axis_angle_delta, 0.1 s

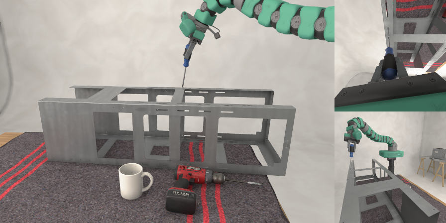R 575 -620 1158, 42 -12 -90, -15 97 -20, 29. Camera 520 536 1257, 12 -95 -30, -99 -12 0

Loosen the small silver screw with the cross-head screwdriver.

position: 0.0 0.0 0.3; rotation: -0.70 -0.04 0.71 0.7; gripper: 1.9
